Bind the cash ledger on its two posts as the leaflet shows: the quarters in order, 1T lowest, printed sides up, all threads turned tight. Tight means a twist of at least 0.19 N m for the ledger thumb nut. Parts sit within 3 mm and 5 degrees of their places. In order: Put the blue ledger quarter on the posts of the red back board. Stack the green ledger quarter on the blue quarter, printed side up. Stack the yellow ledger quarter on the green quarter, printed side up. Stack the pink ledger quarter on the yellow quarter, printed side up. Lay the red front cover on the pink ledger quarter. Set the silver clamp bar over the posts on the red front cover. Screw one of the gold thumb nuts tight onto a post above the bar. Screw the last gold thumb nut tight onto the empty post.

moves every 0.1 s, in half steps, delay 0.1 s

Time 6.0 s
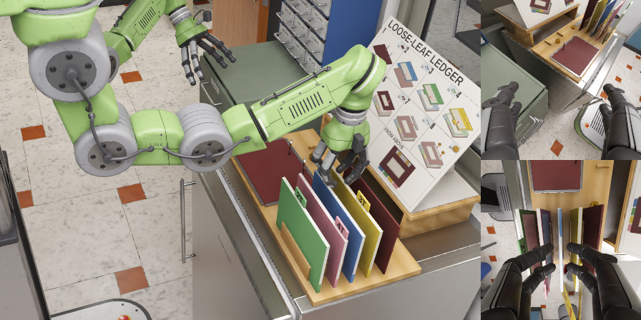C541 R559701477500600500593500536019t518483647i518517647m482517647r482483647e489663456 L491713594555569453445488418126t518574647i518426647m482426647r482574647e419689558

hold
L498498498
hold
R498500498t500501500i500499500m500499500r500501500
R498512498t500503499i500496499m500496499r500504499
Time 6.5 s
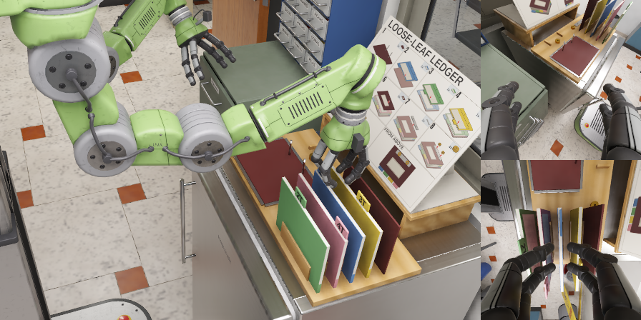C541 R559701477500600500593500536018t518483647i518517647m482517647r482483647e489663456 L491713594555569453445488418126t518574647i518426647m482426647r482574647e419689558

R498528496t500501500i500499500m500499500r500501500
R500542496t500503499i500496499m500496499r500504499e496518498
R500552498t500500501i500500501m500500501r500499500
R498548498
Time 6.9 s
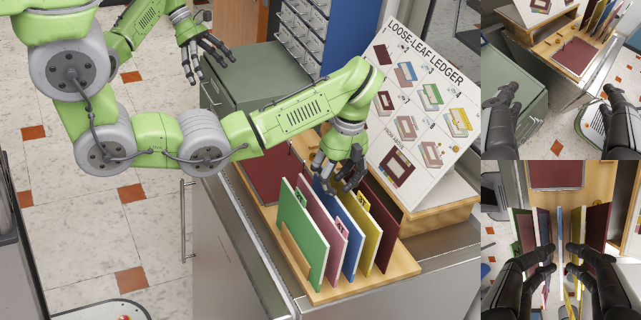C541 R559709477500600500593500536013t518485646i518515646m482515646r482486646e488666455 L491713594555569453445488418126t518574647i518426647m482426647r482574647e419689558

R498538498i500501500m500501500
R498522498
R496508498
hold
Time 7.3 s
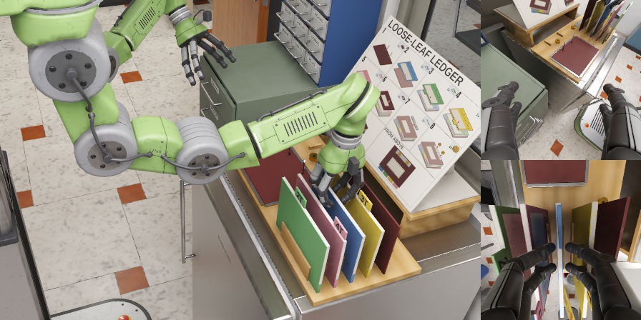C541 R559716477500600500593500536014t518485647i518515646m482515646r482485646e487670455 L491713594555569453445488418126t518574647i518426647m482426647r482574647e419689558

R498500498t500502500
Rt500506500i500496501m500496501r500503501
hold
Rt500506499i500496500m500496500r500504500
Rt500506500i500494500m500494500r500506500
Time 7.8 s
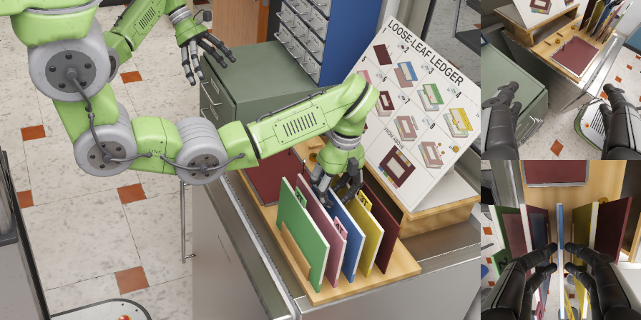C541 R559716477500600500593500536007t518490647i518512647m482512647r482487647e487670455 L491713594555569453445488418126t518574647i518426647m482426647r482574647e419689558

Rt500501500i500498500m500498500
Rm500499499r500505500
Rt500509496i500489495m500489495r500509496
Rt500519491i500475487m500475487r500522488
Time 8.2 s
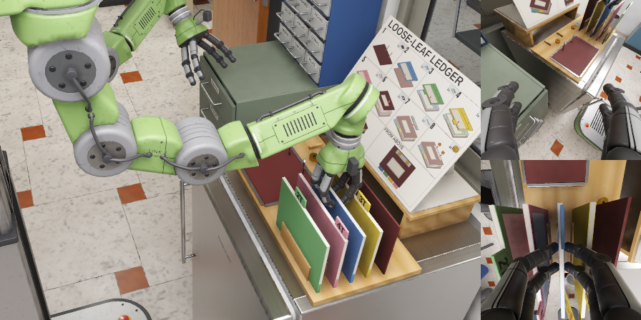C541 R559716477500600500593500536006t518490648i518512648m482512648r482490647e487670455 L491713594555569453445488418126t518574647i518426647m482426647r482574647e419689558

Rt500527485i500464477m500464478r500533478
Rt500527484i500463476m500463476r500534477
hold
Rm500464477r500533478
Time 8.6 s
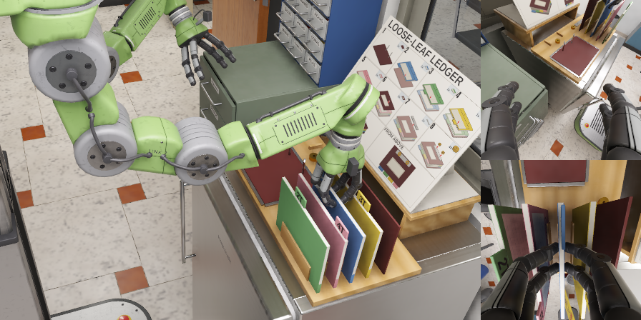C541 R559716477500600500593500536001t518493647i518510647m482510647r482492646e487670455 L491713594555569453445488418126t518574647i518426647m482426647r482574647e419689558

hold
hold
hold
hold
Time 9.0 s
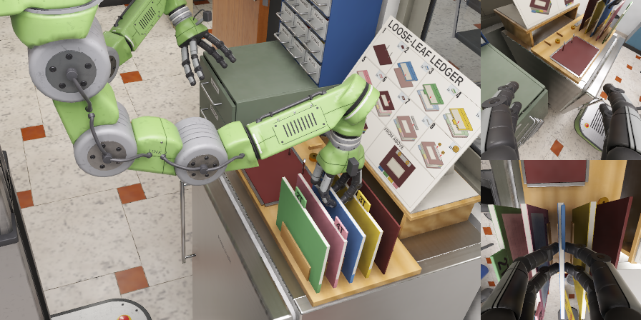C541 R559716477500600500593500536001t518493647i518510647m482510647r482492646e487670455 L491713594555569453445488418126t518574647i518426647m482426647r482574647e419689558

R498494498
hold
hold
R496480498
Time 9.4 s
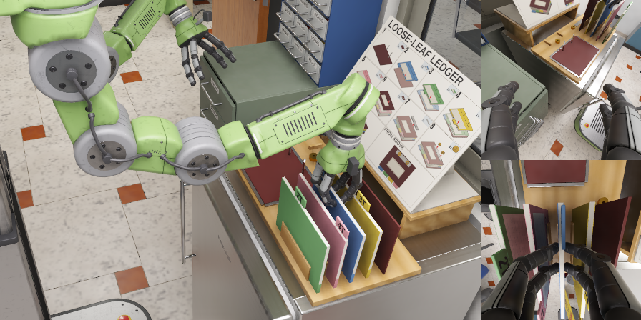C541 R559716477500600500593500536001t518493647i518510647m482510647r482492646e487670455 L491713594555569453445488418126t518574647i518426647m482426647r482574647e419689558

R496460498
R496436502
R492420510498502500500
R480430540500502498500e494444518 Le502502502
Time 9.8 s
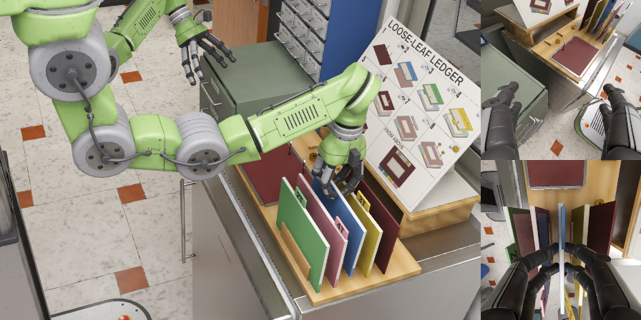C541 R559708477500600500593500536001t518493647i518510647m482510647r482492646e487666455 L491713594555569453445488418126t518574647i518426647m482426647r482574647e419689558

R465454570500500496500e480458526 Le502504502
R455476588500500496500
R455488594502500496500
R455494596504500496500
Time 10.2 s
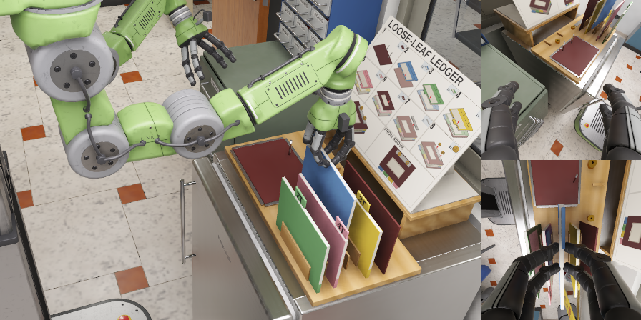C541 R553697491503600500594497535001t518493647i518510647m482510647r482492646e483658460 L491713593555569453445488417126t518574647i518426647m482426647r482574647e419689558

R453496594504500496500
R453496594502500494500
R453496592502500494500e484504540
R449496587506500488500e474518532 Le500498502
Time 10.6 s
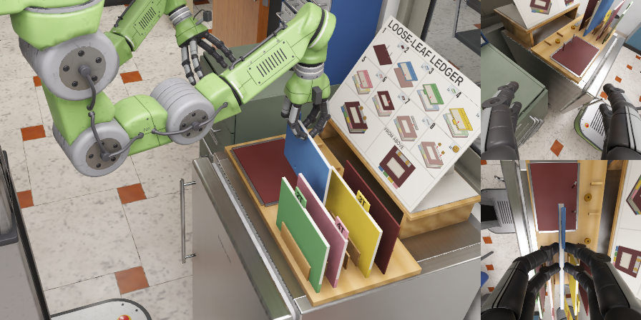C541 R542697515508600502593492535001t518493647i518510647m482510647r482492646e477658471 L491713594555569453445488418126t518574647i518426647m482426647r482574647e419690559

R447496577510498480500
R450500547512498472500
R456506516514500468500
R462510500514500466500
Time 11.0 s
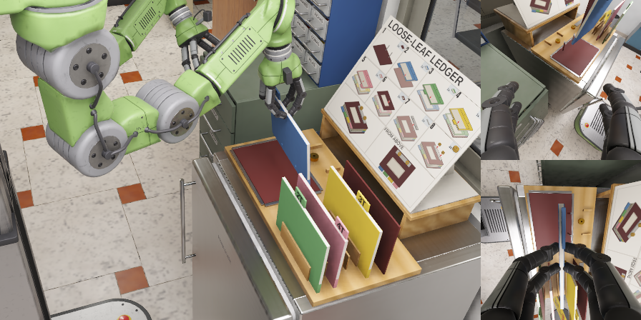C541 R532697530524597508590474534001t518493647i518510647m482510646r482492646e466667470 L491713594555569453445488418126t518574647i518426647m482426647r482574647e419689558

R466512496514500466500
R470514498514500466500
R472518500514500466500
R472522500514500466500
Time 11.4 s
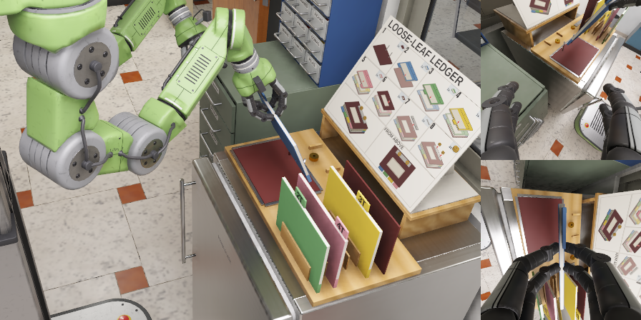C541 R526699530545588517582452531001t518493647i518510647m482510647r482492646e456676463 L491713594555569453445488418126t518574647i518426647m482426647r482574647e419689558

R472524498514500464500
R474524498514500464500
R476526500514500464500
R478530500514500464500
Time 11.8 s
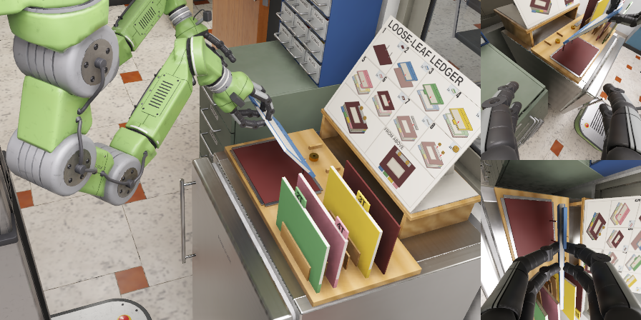C541 R521704531566571524567430525001t518493647i518510647m482510647r482492646e445684451 L491713594555569453445488418126t518574647i518426647m482426647r482574647e419689559

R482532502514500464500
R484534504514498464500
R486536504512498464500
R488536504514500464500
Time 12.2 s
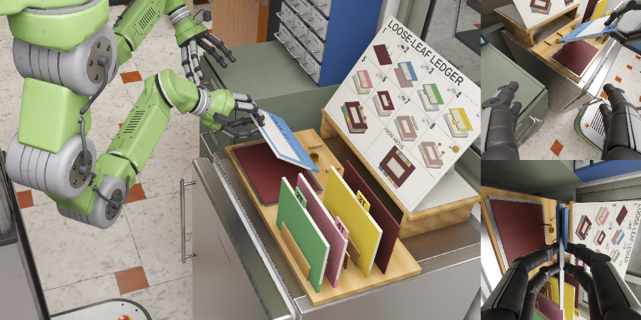C541 R518711532582549530546413517001t518493647i518510647m482510647r482492646e440689441 L491713594555569453445488418126t518574647i518426647m482426647r482574647e419689559

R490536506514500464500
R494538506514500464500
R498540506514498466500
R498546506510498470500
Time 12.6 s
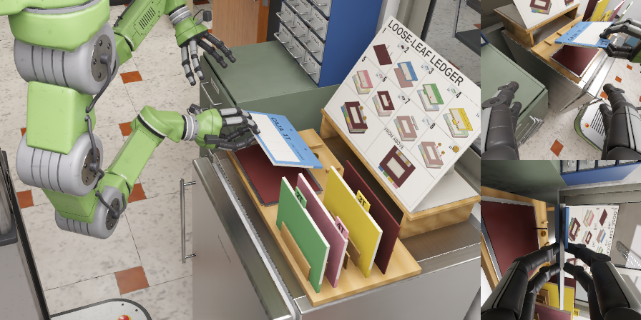C541 R516720534592520534518402507001t518493647i518510647m482510647r482493646e440694440 L491713594555569453445488418126t518574647i518426647m482426647r482574647e419689559

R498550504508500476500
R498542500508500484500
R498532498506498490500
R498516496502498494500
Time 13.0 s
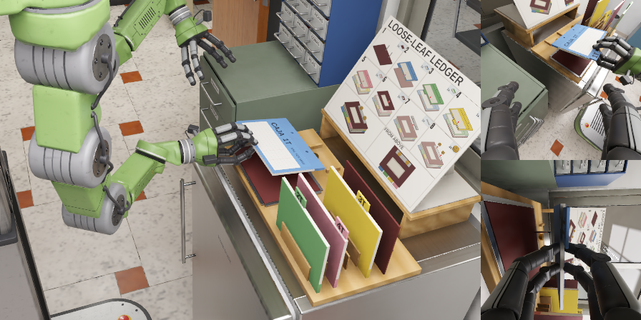C541 R516728536594504535504400502001t518493646i518511647m482510647r482493646e441696444 L491713594555569453445488417126t518574647i518426647m482426647r482574647e419689559

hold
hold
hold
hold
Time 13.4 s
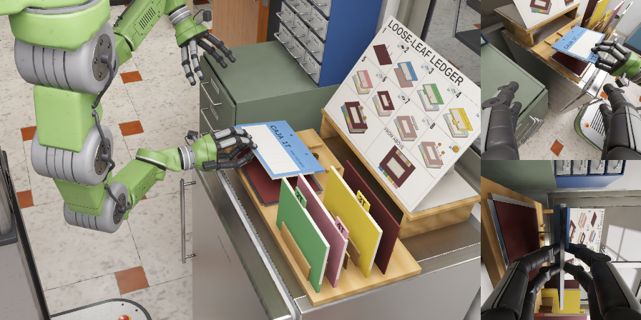C541 R516731535593502536502400501001t518493646i518511647m482510647r482493646e441696445 L491713594555569453445488418126t518574647i518426647m482426647r482574647e419689558

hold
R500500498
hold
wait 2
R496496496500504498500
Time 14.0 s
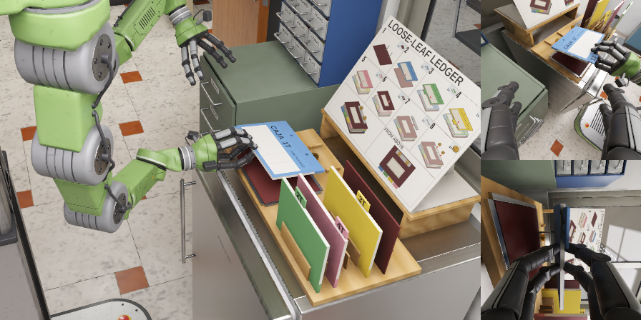C541 R516731535593502536502400501001t518493646i518511647m482510647r482493646e441696445 L491713594555569453445488418126t518574647i518426647m482426647r482574647e419689559

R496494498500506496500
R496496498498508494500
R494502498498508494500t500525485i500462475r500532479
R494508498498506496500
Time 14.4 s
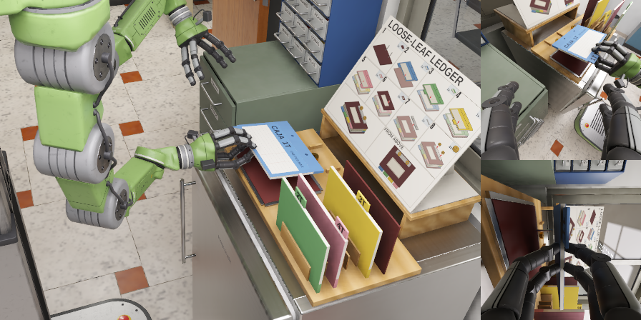C541 R515731535595500531499400502001t518493646i518511647m482510647r482493646e442696449 L491713594555569453445488418126t518574647i518426647m482426647r482574647e419689559

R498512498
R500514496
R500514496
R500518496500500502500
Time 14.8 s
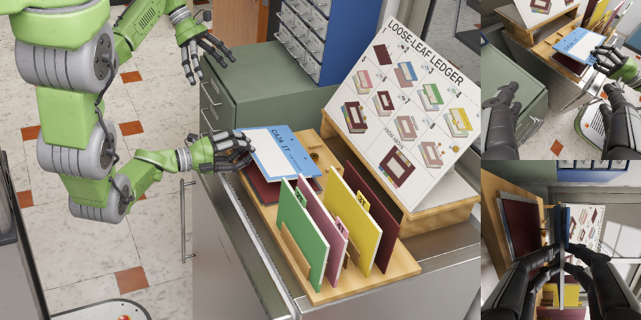C541 R515734535596499530498400503001t519493646i518511647m482510647r482493646e442696451 L491713594555569453445488418126t518574647i518426647m482426647r482574647e419689559

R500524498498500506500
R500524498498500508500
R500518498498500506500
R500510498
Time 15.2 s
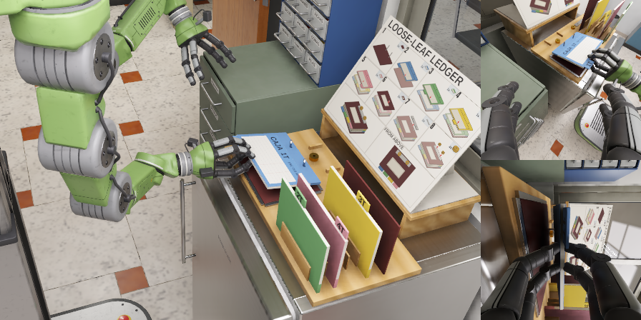C541 R515739535595504530503400504001t519493646i518511647m482510647r482493646e442696452 L491713594555569453445488418126t518574647i518426647m482426647r482574647e419689559

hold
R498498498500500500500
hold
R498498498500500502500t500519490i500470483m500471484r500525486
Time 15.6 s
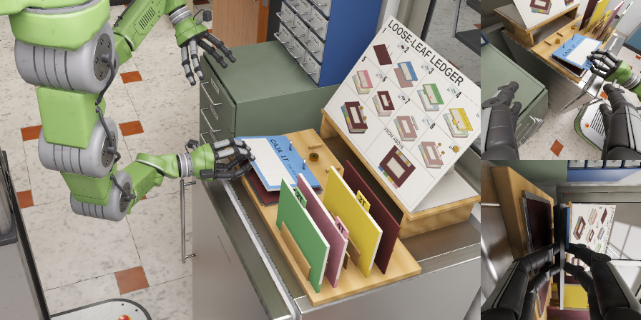C541 R515740535595505530504400505001t519493646i518511647m482510647r482493646e442696452 L491713594555569453445488418126t518574647i518426647m482426647r482574647e419689559

R500496498498500508500t500507497i500489496m500489496r500509496
R502494498494500514500t500499500i500501500m500501500r500499500
R504496498490500522500t500499500r500499500
R506496500488500530500t500498500i500501500m500502500r500499500
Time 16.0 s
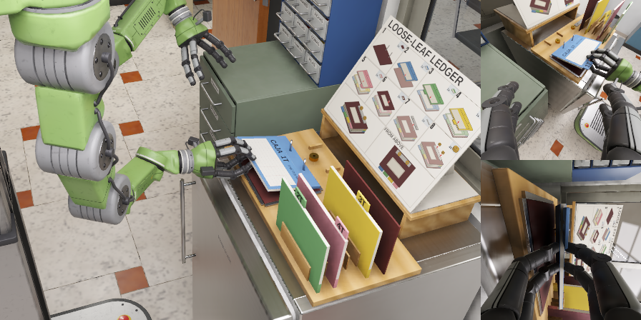C541 R516740535595514529512401508005t519492647i518512648m482511647r482490646e442696450 L491713594555569453445488418126t518574647i518426647m482426647r482574647e419689559

R508496502486500534500i500502500m500502500r500499500
R508500502486500534500t500494499i500505499m500505499r500496499
R504502500486500534500t500491499i500507499m500506499r500492499
R498502498488500532500i500504500m500504500r500492500
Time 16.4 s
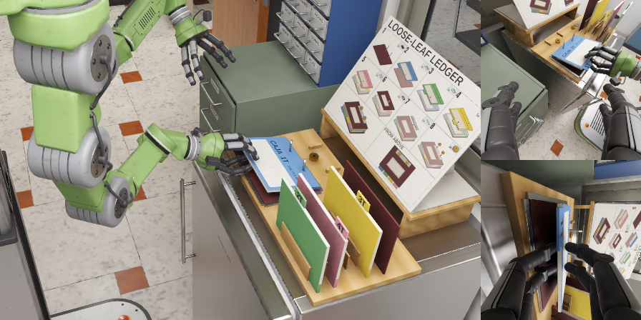C541 R517741536588540527537409517012t519487646i518515647m482514647r482487646e442694448 L491713594555569453445488418126t518574647i518426647m482426647r482574647e419689559

R488502494490500528500t500496500i500501500r500494500
R478500490490500524500t500500501r500497500
R468498486492500518500t500503499i500495498m500495498r500504499
R462496484496502510500t500506498i500491497m500491497r500510498
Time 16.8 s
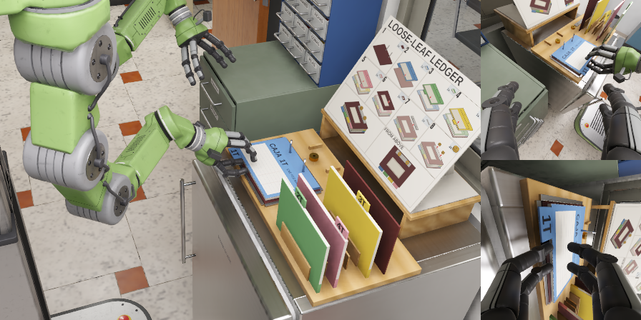C541 R514742535578559523554419524020t519482647i518518647m482517647r482479646e442693448 L491713594555569453445488418126t518574647i518426647m482426647r482574647e419689559

R464486482498502506500t500501500i500501500m500501500r500503500
R468478484498500506500t500498501i500503501r500500501
R480482490
hold
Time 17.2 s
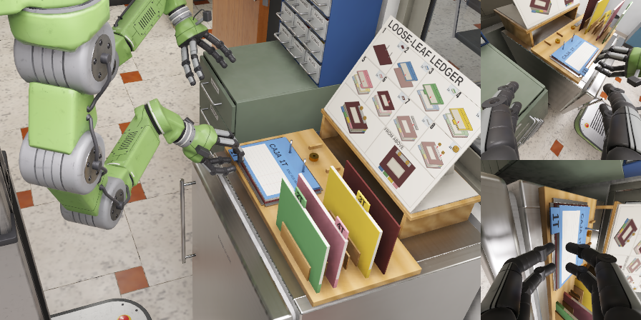C541 R506739532574563522558423526018t519483646i518516646m482517646r482483646e441692443 L491713594555569453445488418126t518574647i518426647m482426647r482574647e419689559

hold
hold
R508488494500500502500
R520474486500500506500
R534458476498500512500
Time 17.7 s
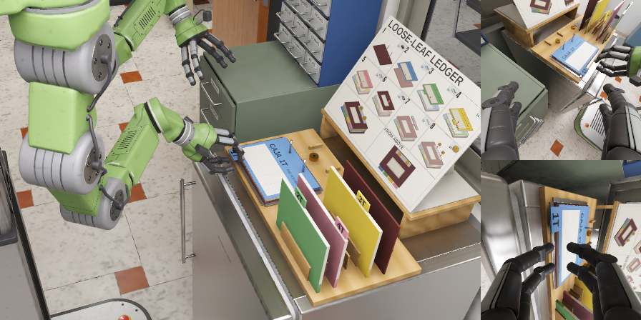C541 R507738532574564522559423526018t519482646i518517646m482517647r482483647e441692443 L491713594555569453445488418126t518574647i518426647m482426647r482574647e419689559

R544444470496500516500
R552434463496500518500
R556428461496500520500
R558428459494500522500
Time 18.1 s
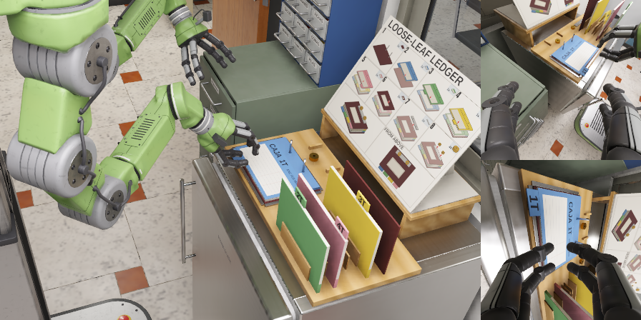C541 R517725524565573521568432528019t519482646i518517646m482517647r482483647e442688444 L491713594555569453445488418126t518574647i518426647m482426647r482574647e419689559

R558428455494500522500
R555432447494500524500
R553438439492500526500
R549446429490502528500
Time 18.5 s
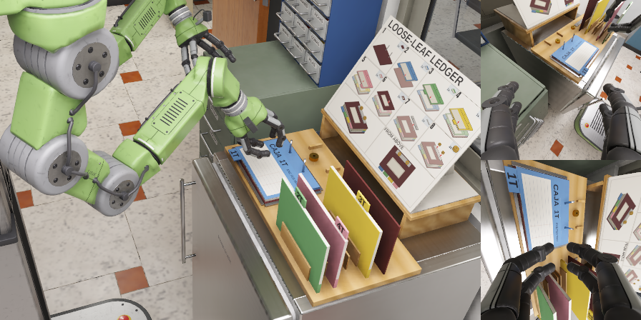C541 R528712516552583519577444530019t519482646i518517646m482517647r482483647e447684449 L491713594555569453445488418126t518574647i518426647m482426647r482574647e419689559

R543454420488502530500
R535468412488500532500
R529478408488500534500
R521488404488502532500
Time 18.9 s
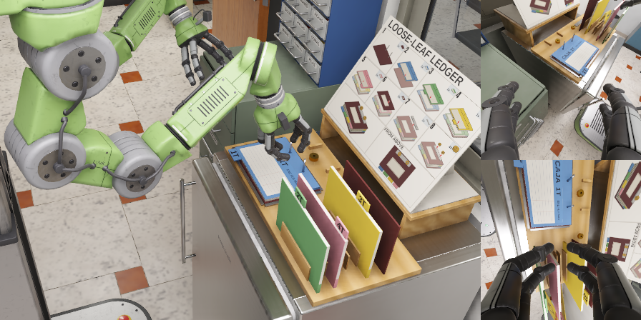C541 R537702496529595512588468534019t519482646i518517646m482517647r482483647e460674453 L491713594555569453445488418126t518574647i518426647m482426647r482574647e419689559

R515496402486502532500
R509502410486502528500
R505504424490502524500
R501506446492502518500e520468492 Le502502502
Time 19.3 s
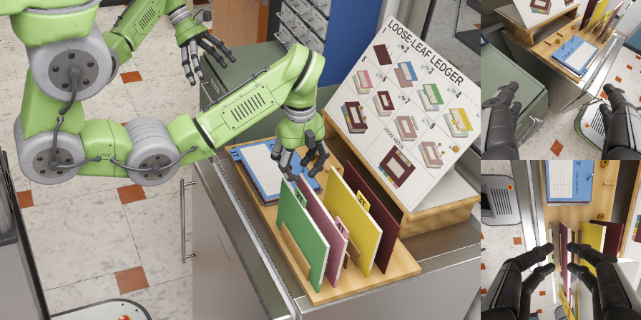C541 R540701476508600503593492536019t519482646i518517646m482517647r482483647e468665450 L491713594555569453445488418126t518574647i518426647m482426647r482574647e419689558

R502502464494500512500e512474496
R498500482e506484498 Le500500500
R498500494
hold
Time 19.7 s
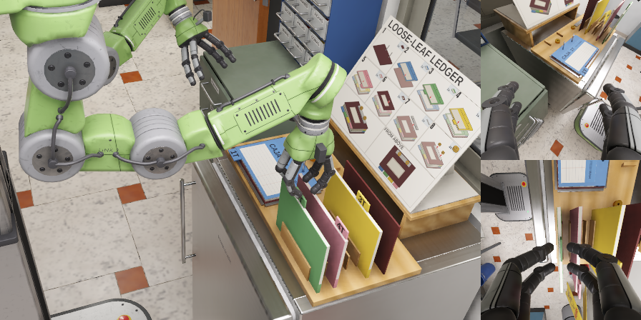C541 R540702470500600501593500536019t519482646i518517646m482517647r482483647e469662449 L491713594555569453445488417126t518574647i518426647m482426647r482574647e419689558

hold
R498514498t500502500i500498500m500498500r500502500
R500532498t500504499i500494498m500494498r500506498
R500544498t500502500i500499500m500498500r500502500
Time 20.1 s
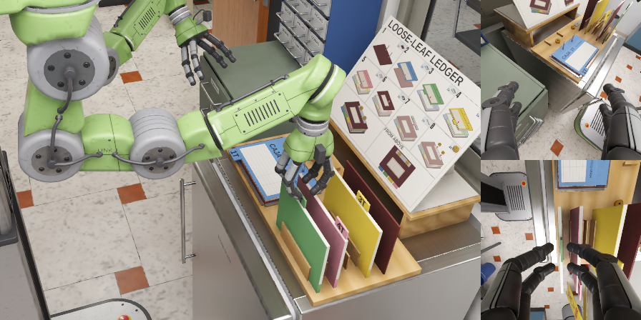C541 R540703470500600500594500535018t519483646i518517646m482517647r482483647e469662449 L491713594555569453445488418126t518574647i518426647m482426647r482574647e419689559

R498548498t500505499i500493498m500493498r500507498
R498542498t500499501i500502501m500502501r500498501
R498530500m500502501
R498516500
